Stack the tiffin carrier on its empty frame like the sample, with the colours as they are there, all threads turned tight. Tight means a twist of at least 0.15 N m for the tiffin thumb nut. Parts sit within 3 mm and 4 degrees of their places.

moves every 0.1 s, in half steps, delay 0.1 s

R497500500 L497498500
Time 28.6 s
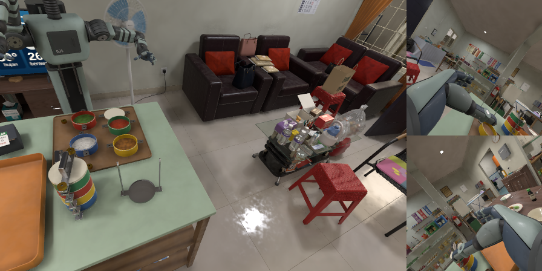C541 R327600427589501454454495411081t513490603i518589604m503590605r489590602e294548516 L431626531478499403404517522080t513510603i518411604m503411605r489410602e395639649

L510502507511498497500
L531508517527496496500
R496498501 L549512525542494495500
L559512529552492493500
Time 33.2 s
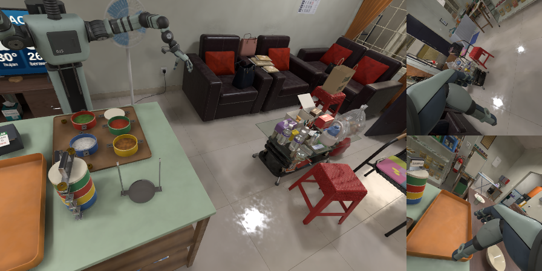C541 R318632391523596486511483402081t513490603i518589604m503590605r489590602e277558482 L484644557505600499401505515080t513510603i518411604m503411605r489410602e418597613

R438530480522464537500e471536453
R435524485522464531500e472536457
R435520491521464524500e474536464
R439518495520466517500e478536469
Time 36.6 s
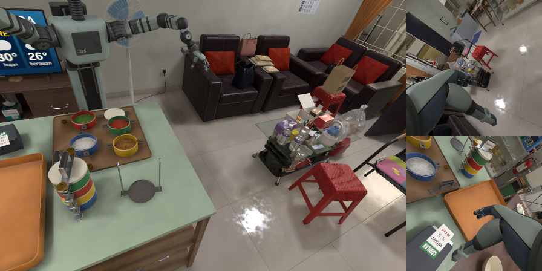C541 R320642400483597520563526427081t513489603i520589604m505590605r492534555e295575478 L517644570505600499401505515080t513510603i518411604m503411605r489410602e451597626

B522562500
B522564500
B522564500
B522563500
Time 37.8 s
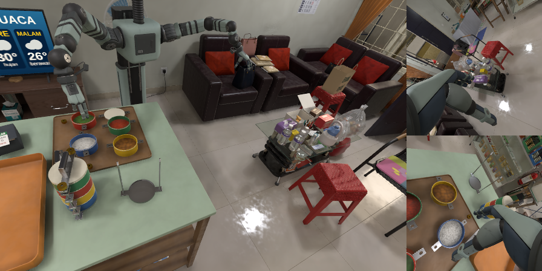C541 R390642429483597520563526427081t513489603i520589604m505590605r492534555e363575505 L588644599505600499401505515080t513510603i518411604m503411605r489410602e519597654

B506517500
B503508500
B502505496
B505511487
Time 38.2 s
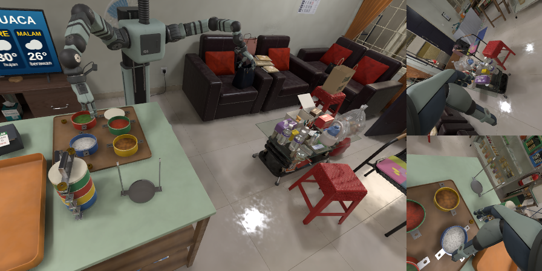C541 R396642431483597520562526426081t513489603i520589604m505590605r492534555e371575509 L594644600505600499401505515080t513510603i518411604m503411605r489410602e527597657

B511522476
B516533465
B521542455
B525549447
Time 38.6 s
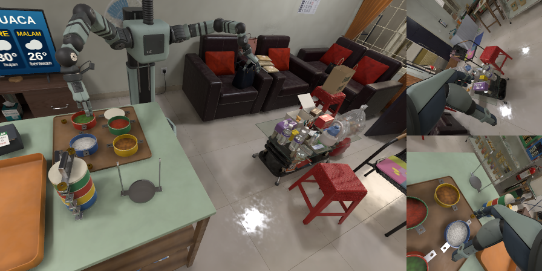C541 R391642437485597521554526420081t513489603i520589604m505590605r492534555e375575516 L605644584505600499403505525080t513510603i518411604m503411605r489410602e546597648

B528553442
B529555439
B529555439
B527552441
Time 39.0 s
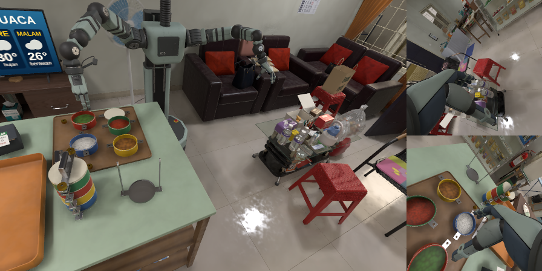C541 R385642447489597524541526412081t513489603i520589604m505590605r492534555e381575526 L621644558505600498409505541080t513510603i518411604m503411605r489410602e569597633

B525548446
B522542453
B518534462
B512525473
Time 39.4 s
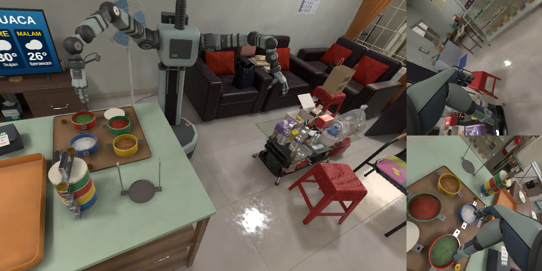C541 R382642457493597525526526407081t513489603i520589604m505590605r492534555e390575537 L632645529504600497416505555080t513510603i518411604m503411605r489410602e593597611

B506514485
B503506492
B507507488
B516515475
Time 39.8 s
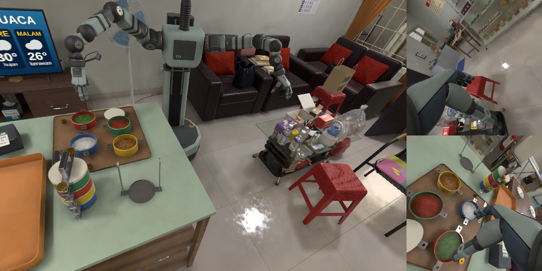C541 R380642461494597525522526406081t513489603i520589604m505590605r492534555e394575541 L634644521504600497419505559080t513510603i518411604m503411605r489410602e600597602

B525525460
B533532448
B540538439
B544541433
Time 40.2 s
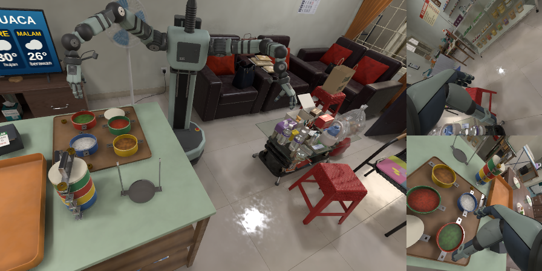C541 R374642465497597526509526404081t513489603i520589604m505590605r492534555e397575542 L633644491504600496428505569080t513510603i518411604m503411605r489410602e609597580

B544541430
B543540431
B541538436
B536533444
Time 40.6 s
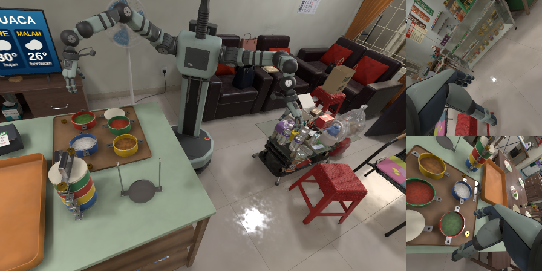C541 R365642475503597526488526404081t513489603i520589604m505590605r492534555e404575545 L624644444503600496444505583080t513510603i518411604m503411605r489410602e619597537

B529527454
B520520467
B511511482
B505504495
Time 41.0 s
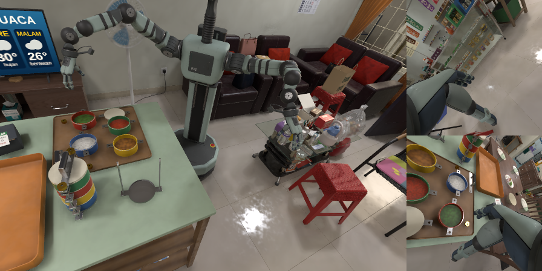C541 R361642481506597525476526406081t513489603i520589604m505590605r492534555e409575547 L614645418502600496455505589080t513510603i518411604m503411605r489410602e621597507

B507505501
B515511501
B524518500
B532525499
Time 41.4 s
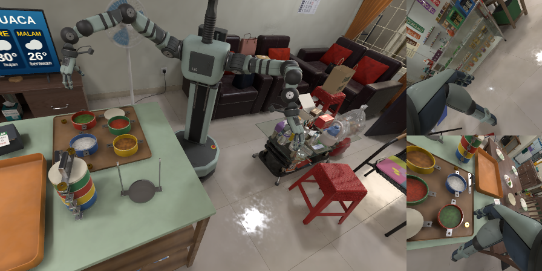C541 R362642478507597524476525406081t513489603i520589604m505590605r492534555e411575543 L614643414503600494455506589080t513510603i518411604m503411605r489410602e623597501

B539530499
B545533500
B548535500
B550537500
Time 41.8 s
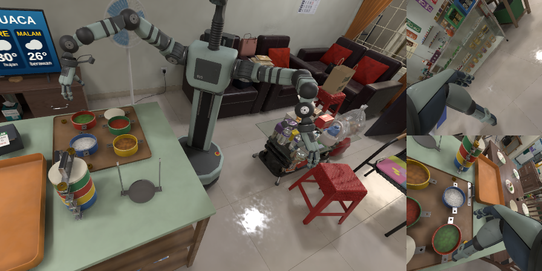C541 R372642455506597525476526406081t513489603i520589604m505590605r492534555e419575523 L624644392502600495455505589080t513510603i518411604m503411605r489410602e630597481

B550537500
B550537500
B547535499
B543532499
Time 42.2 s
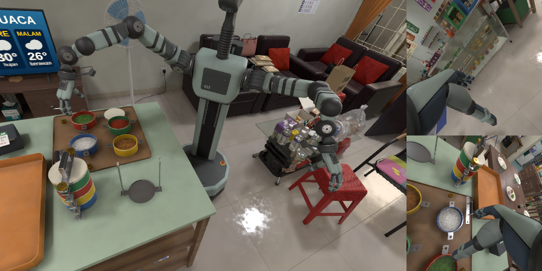C541 R382642430506597525476526406081t513489603i520589604m505590605r492534555e430575498 L635644366502600495455505589080t513510603i518411604m503411605r489410602e642597456

B538528500
B531523500
B523518500
B515512500
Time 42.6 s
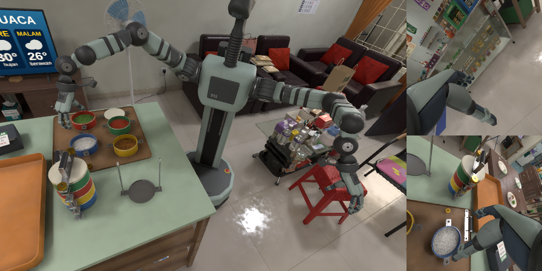C541 R390642411506597525476526407081t513489603i520589604m505590605r492534555e439575478 L643645347502600495455505589080t513510603i518411604m503411605r489410602e650597436

B507505500
hold
hold
hold
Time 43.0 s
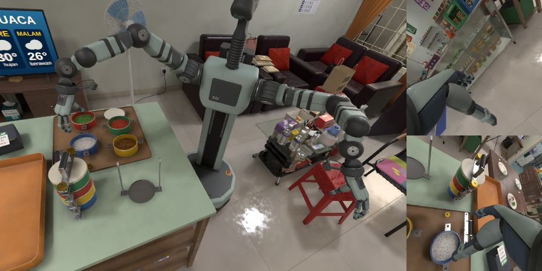C541 R391642409506597525476526406081t513489603i520589604m505590605r492534555e441575474 L644644345502600495455506589080t513510603i518411604m503411605r489410602e652597432

hold
hold
hold
hold
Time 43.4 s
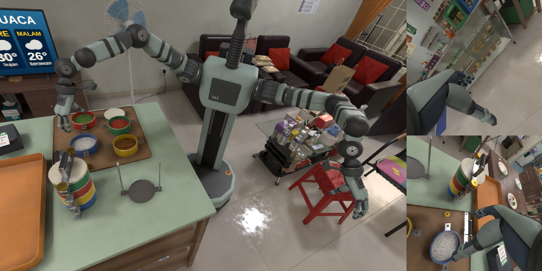C541 R391642409506597525476526407081t513489603i520589604m505590605r492534555e441575473 L644644344502600495455505589080t513510603i518411604m503411605r489410602e652597431

hold
hold
R493520501501496499500t500501500i500496501m500499500
R486542500504494499500t500504501i500493501m500495500
